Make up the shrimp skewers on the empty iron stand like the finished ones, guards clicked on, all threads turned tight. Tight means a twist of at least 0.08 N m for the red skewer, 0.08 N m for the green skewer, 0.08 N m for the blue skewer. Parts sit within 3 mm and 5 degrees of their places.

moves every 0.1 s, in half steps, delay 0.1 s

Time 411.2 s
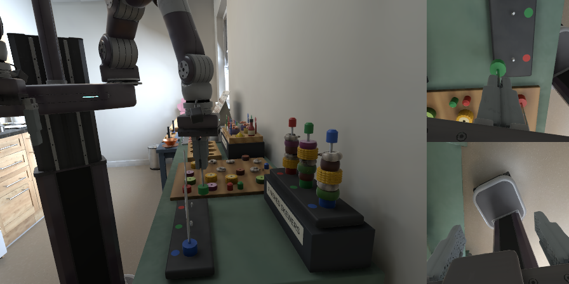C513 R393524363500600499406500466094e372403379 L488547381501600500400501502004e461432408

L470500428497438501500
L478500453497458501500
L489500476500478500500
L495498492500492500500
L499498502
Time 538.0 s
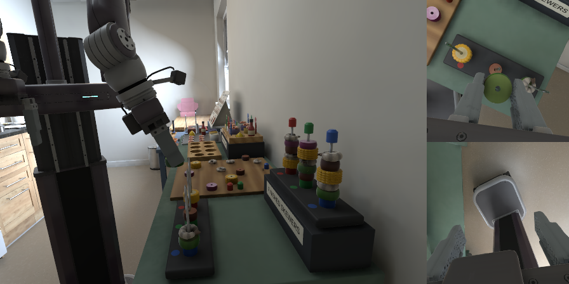C513 R393524363500600500406500466094e372402379 L478534362538591514534500406036e441428395

hold
L511500505
L521500508
L526500512
L521502511
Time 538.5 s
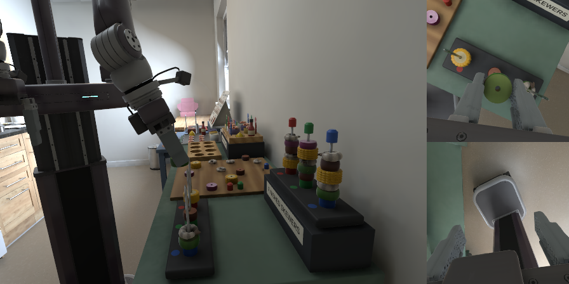C513 R393524363500600500406500466094e372402379 L481535363538591514534500406036e443428395

L515506510
L507508504
L502510501
L499514502
L498520503
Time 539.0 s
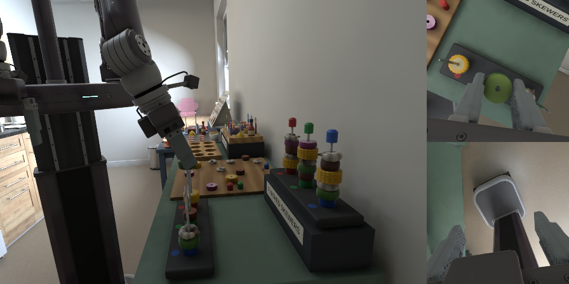C513 R393524363500600500406500466094e372402379 L484537364538591514534500406036e445430395

L498530503
L499554502
L499580502
L499594502
L499590502
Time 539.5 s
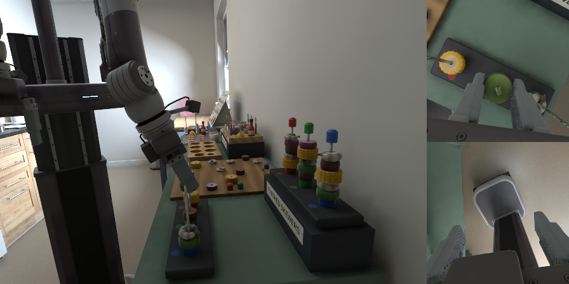C513 R393524363500600499406500466094e372402379 L484551364538591514534500406036e447439392

L496562502
L496530502
hold
hold
hold
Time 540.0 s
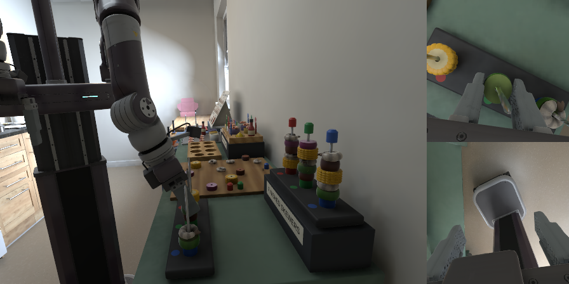C513 R393524363501600499406500466094e372402379 L484562364538591514534500406036e448450389

hold
L501502503500502500513
hold
L501500503500500500500
hold
hold
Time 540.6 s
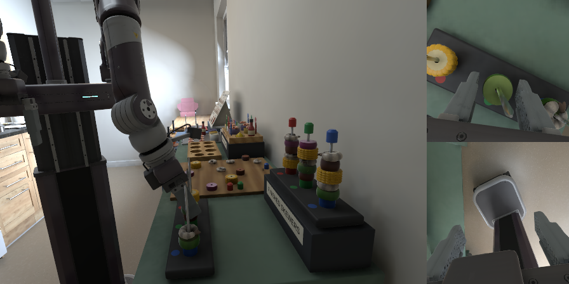C513 R393525363500600500406500466094e372402379 L484563364538591514534500406049e448451389

L497498501
hold
hold
hold
L499480502
L499456502
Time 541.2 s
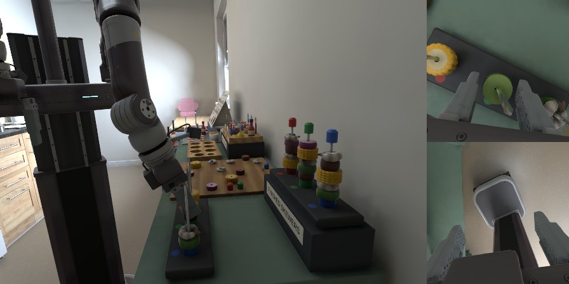C513 R393524363500600500406500466094e372402379 L484563364538591514534500406049e448451389

L499428502
L501406503
L501390503
L502388508
L508404536502496501500
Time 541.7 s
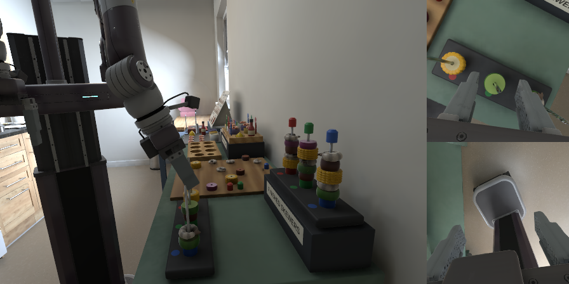C513 R393524363500600500406500466094e372402379 L484544364539591513533499406049e446435393

L515434566
L518478590502496501500
L522516604500496500500
L523538609500496500500
L519544607502496501500
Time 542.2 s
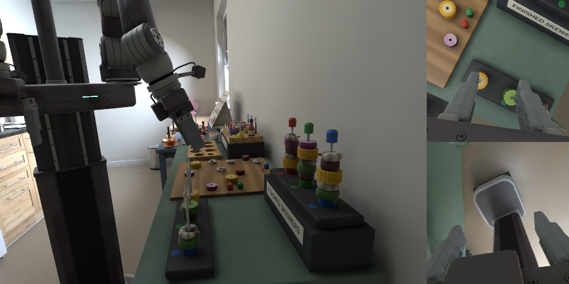C513 R393524363500600500406500466094e372402379 L488532381538591514536499407049e448421405

L518544606502494501500
L519544604
L519544607501496498500
L519544607501496498500
L519544604500496500500
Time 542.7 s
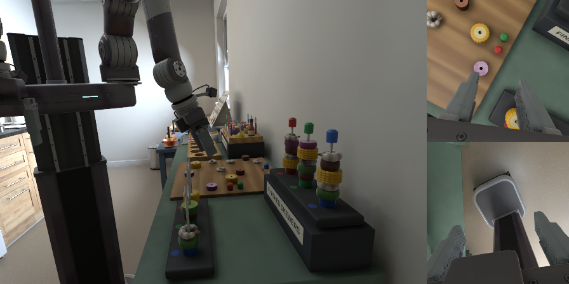C513 R393524363500600500406500466094e372402379 L495545411537592516539500408049e459428419

L522544604500496500500
L521542601501496498500
L520542603501496498500
L519542600501496498500
L519538593
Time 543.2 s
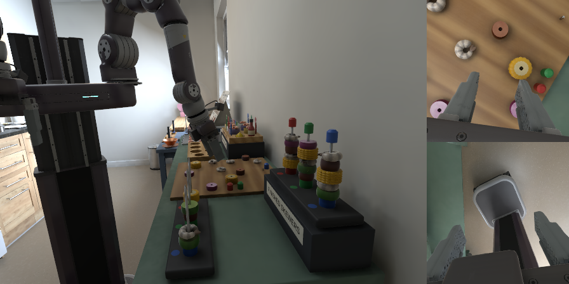C513 R393524363500600500406500466094e372402379 L501556435536592517542500409049e464437434

L515530573499498497500
L510520551
L504508527501498498500
hold
hold
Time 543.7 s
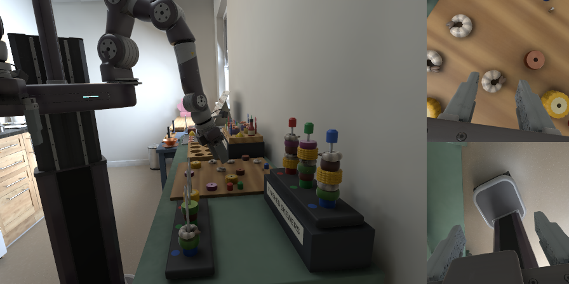C513 R393524363500600499406500466094e372402379 L505564452536592517544500410049e465444446

hold
hold
L499498502
L498506503
L498522503e513520499
L497534505e524530496
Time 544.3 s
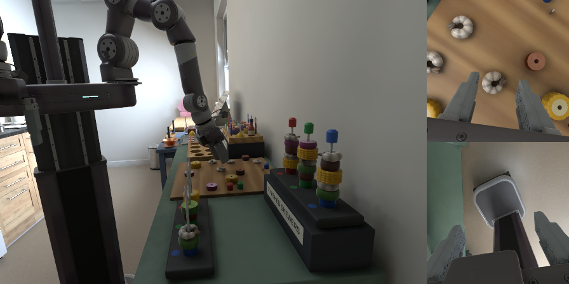C513 R393524363500600499406500466094e372402379 L505564452536591518544500410049e466445446

Re500502500 L498538503e518534497
L497530501
L497522501
L497510501
L497502501
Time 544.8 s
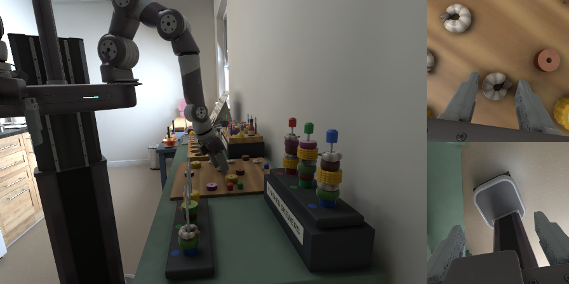C513 R393524363500600500406500466094e372403379 L505573453536591518544500410049e469452446

hold
hold
L497498501500500500483
hold
hold
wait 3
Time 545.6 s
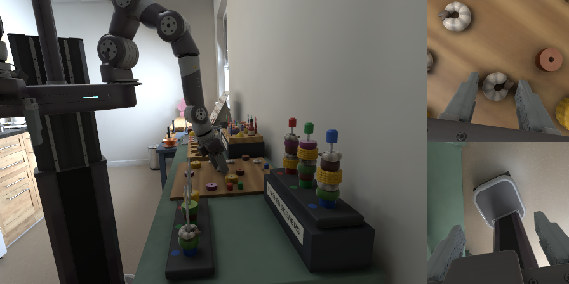C513 R393524363500600500406500466094e372403379 L505573453536591518544500410048e469453446

hold
hold
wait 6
L495480492
L492462483
L485444464501502498500
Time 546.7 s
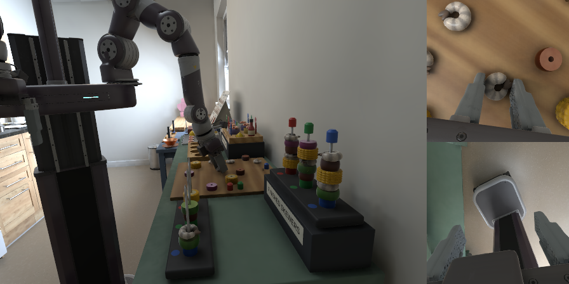C513 R393524363500600499406500466094e372403379 L505571452536591518544500410035e468449445

L476434444
L471428430500504500500
L468428423
L468430420500504500500
L467432417500504500500
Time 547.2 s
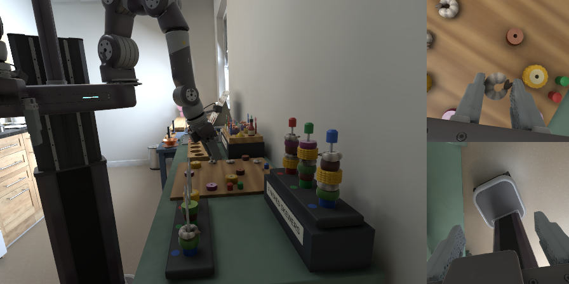C513 R393524363500600499406500466094e372403379 L499556438537591517542500409035e463436435

L467436415500504500500
L466440412499504502500
L465446409499506502500
L463452405
L461462401500504500500
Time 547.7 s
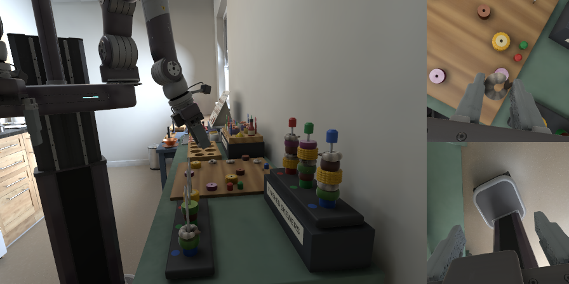C513 R393524363500600499406500466094e372403379 L490539415538591516539500408035e454421421

L460472399500506500500
L462486400
L465496406499504502500
L469504426499504502500
L478506448
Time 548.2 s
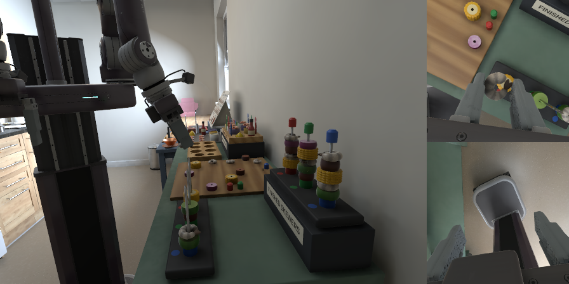C513 R393524363500600499406500466094e372403379 L480534390538591515535500406035e444418407

L490502475
L497500493
hold
hold
hold
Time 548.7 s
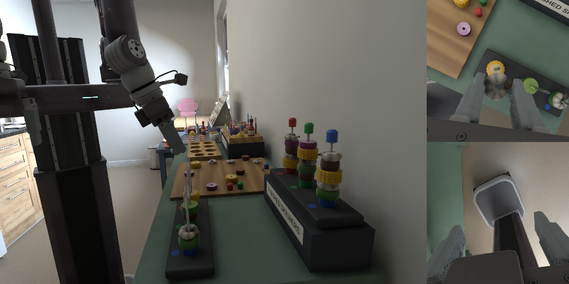C513 R393524363500600500406500466094e372402379 L477534383538591514534500406035e442420403

hold
hold
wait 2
L510500506
L521500511
L525500513500502500500
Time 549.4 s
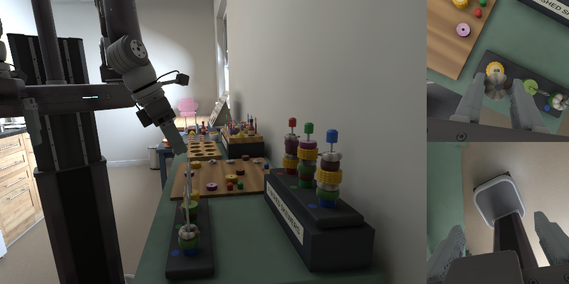C513 R393524363500600500406500466094e372403379 L479535384538591514534500406035e444420403

L521502511
L513504509
L507506504
L501510503
L499514502
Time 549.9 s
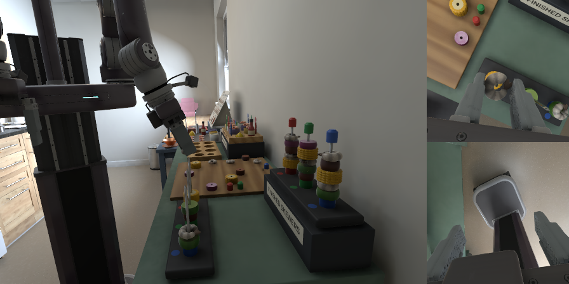C513 R393524363500600500406500466094e372403379 L483536385538591514533500406035e446421404

L499520502
L499528502
L498554503
L498576503
L499588502
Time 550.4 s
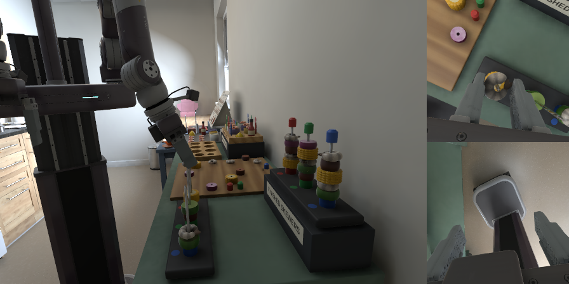C513 R393524363500600499406500466094e372403379 L483546385538591514533500406035e448428401

L499584502
L497558501
L496528502
L496508502
hold
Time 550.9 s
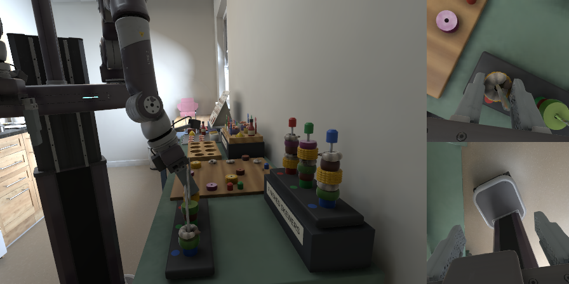C513 R393524363500600500406500466094e372402379 L483561385538591514533500406035e450443396

hold
hold
L499500502500500500513
hold
hold
hold
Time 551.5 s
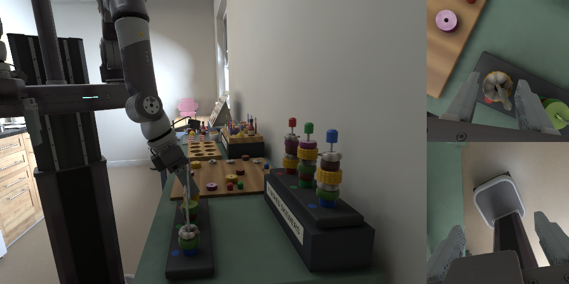C513 R393525363500600500406500466094e372403379 L483562385539591514533500406048e450443396

L499498502
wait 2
L501484503500498500500
L503464502
L517444506500498500500
L533434512500496500507
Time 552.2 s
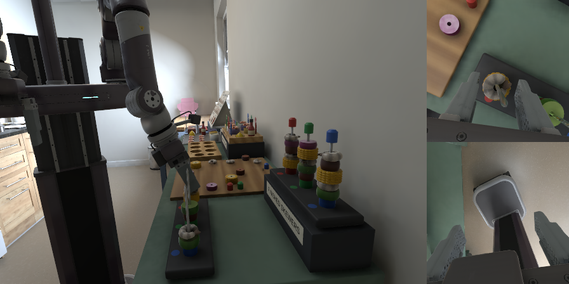C513 R393524363500600500406500466094e372403379 L483557385538591514534500406048e450440397

L559446523500492500500
L577468535500490500500
L577490554500490500500
L567504574501490498500
L548512588501490498500
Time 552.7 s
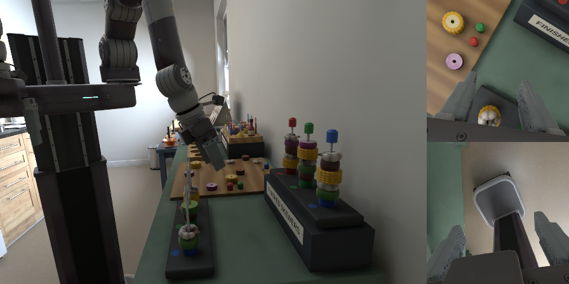C513 R393524363500600500406500466094e372403379 L500548395537592516541500409055e460432405

L535518594500488500500
L529524597500488500500
L525530594501490498500
L520538584501492498500
L516544572501492498500
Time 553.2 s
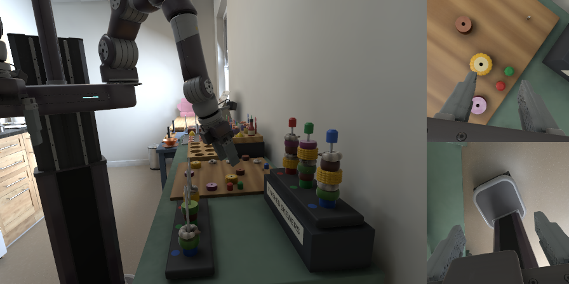C513 R393524363500600500406500466094e372402379 L510555418535591520549500413055e470436419

L508542548
L502534523
L497520508500498500500
hold
hold
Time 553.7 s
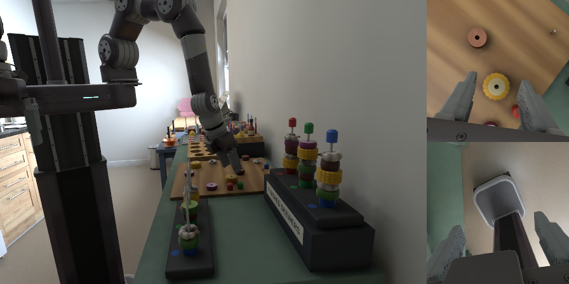C513 R393524363500600500406500466094e372403379 L513563427534591522553500415055e475444425

L497498501
L497502501
L497514498
L495530497498502499500
L495538497
L496538500
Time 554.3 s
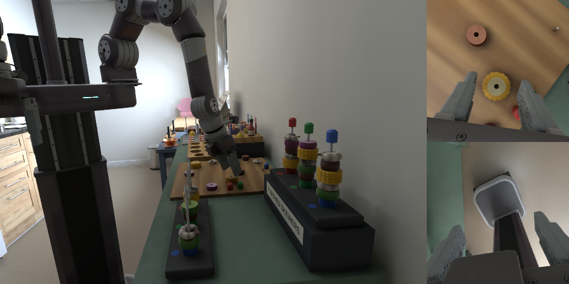C513 R393524363500600499406500466094e372403379 L512567427535591521552500415055e475448424

L497526501
L497516501
L497506501
hold
hold
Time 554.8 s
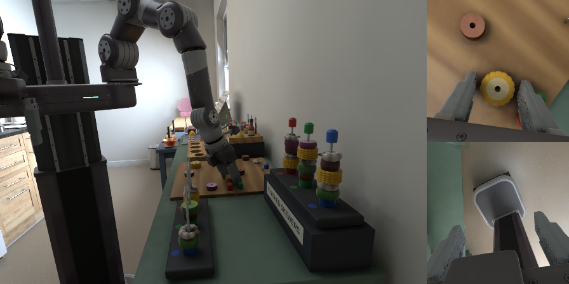C513 R393524363500600499406500466094e372403379 L512573426535591521552500414055e475454424

L497498501500500500481
hold
hold
hold
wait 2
L497482498
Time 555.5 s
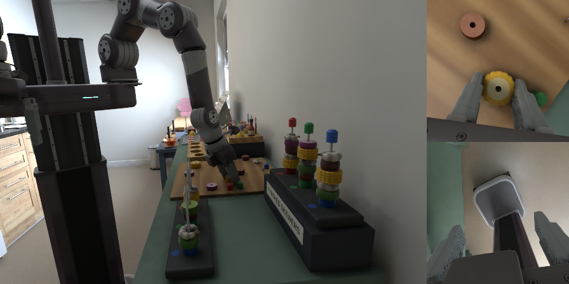C513 R393524363500600500406500466094e372403379 L512573426535591521552500414039e475454424

L495462492501498498500
L489442476501500498500
L482430458
L477426440502504501500
L472430428502506501500
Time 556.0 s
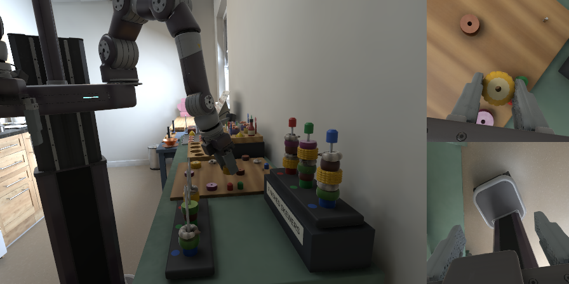C513 R393524363500600499406500466094e372403379 L509559418536591521551500414040e471441419

L470436421500506500500
L467442417500506500500
L468444413500506500500
L466448412499506502500
L465450409499506502500
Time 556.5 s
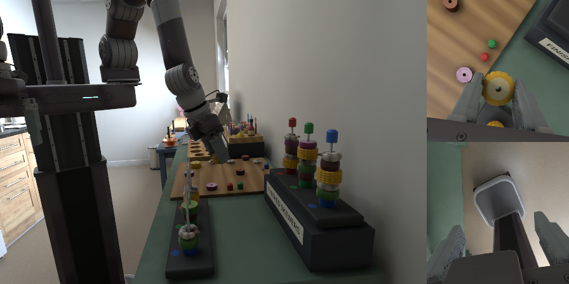C513 R393524363500600499406500466094e372403379 L501544396537591519546500411040e460429408

L465454409500508500500
L465460406500508500500
L464466404500506500500
L464472404500506500500
L463478403500508500500
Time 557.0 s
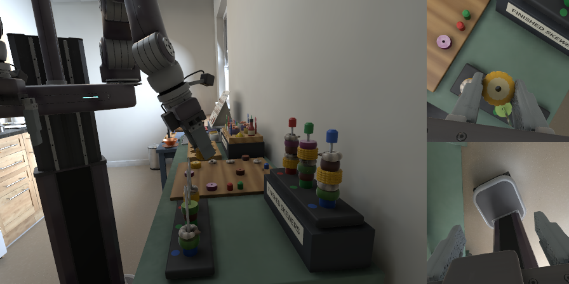C513 R393524363500600499406500466094e372403379 L492535374538591518542500409040e452426400

L463486403499508502500
L464494401497506501500
L466502405498506499500
L468508413498506499500
L475510434
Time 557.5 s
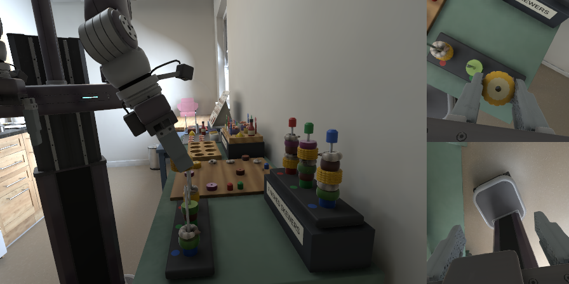C513 R393524363500600499406500466094e372402379 L482533349538591515536501407040e443434390

L483508456497504501500
L492504479
hold
hold
hold
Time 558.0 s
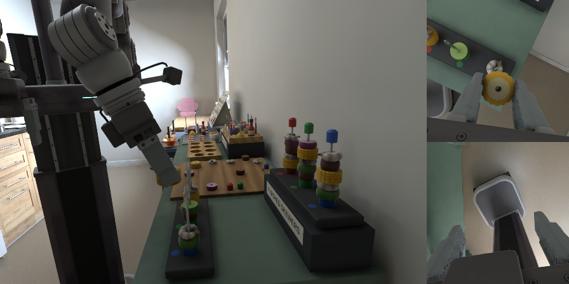C513 R393524363500600500406500466094e372402379 L479534340538591514534500406040e441441386

hold
hold
L510498506
L521500511503500499500
L526500514
L525502513500500500500
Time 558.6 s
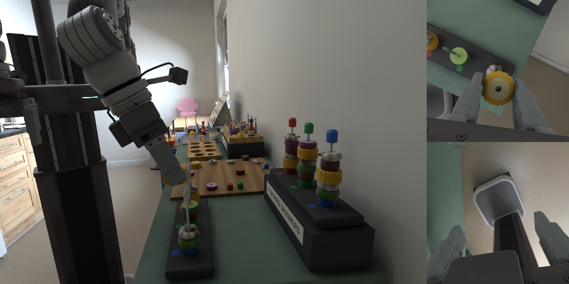C513 R393524363501600500406500466094e372402379 L482535341538591515534501406040e442441386

L517502511
L507506507
L501508503
L499512502
L499518502
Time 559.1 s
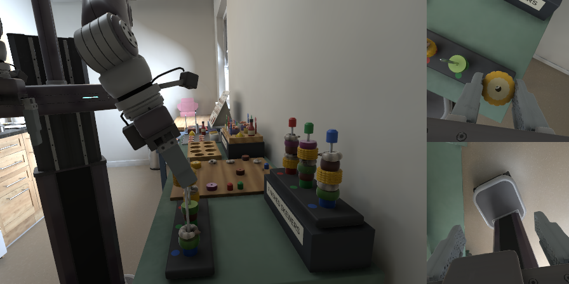C513 R393524363500600500406500466094e372402379 L485537343538591515534501406040e444442386

L499530502
L499550502
L499568502
L498578503
L498576503
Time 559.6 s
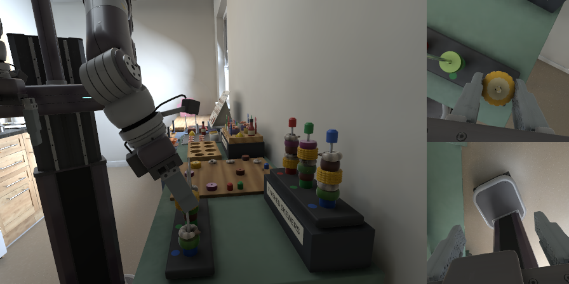C513 R393524363500600500406500466094e372402379 L485552343538591515534501406040e445454384

L499552502
L499524502
L499506502
hold
hold
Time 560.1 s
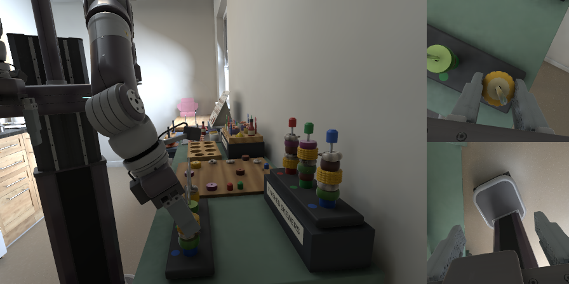C513 R393524363500600500406500466094e372402379 L485559343538591514534500406040e445460383

L500500504
L500500504500500500512
hold
hold
hold
hold
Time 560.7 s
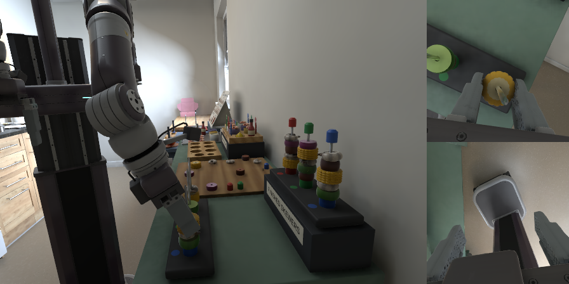C513 R393524363500600500406500466094e372402379 L485559343539591514534500406039e445460383

hold
hold
hold
L499480502
L499458502
L499430502
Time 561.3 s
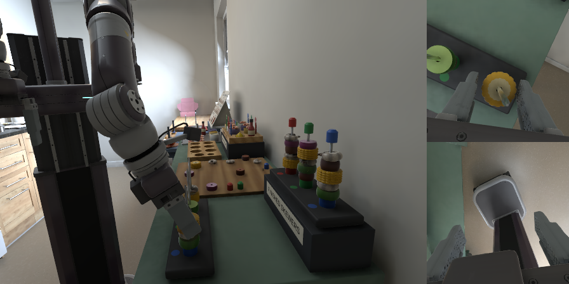C513 R393524363500600500406500466094e372402379 L485558343538591514534500406052e445459383

L499408502500498500500
L499394502
L500390507502496501500
L502398530502494501500
L504418557502490501500
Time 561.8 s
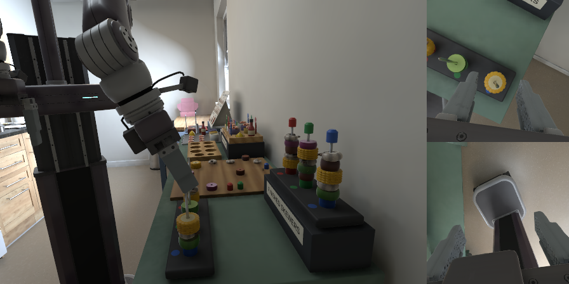C513 R393524363500600500406500466094e372402379 L485535343538591514535500406052e444441387

L506458587501488498500
L506496606501486498500
L506522613502486501500
L506530613502486501500
L507532611502486501500
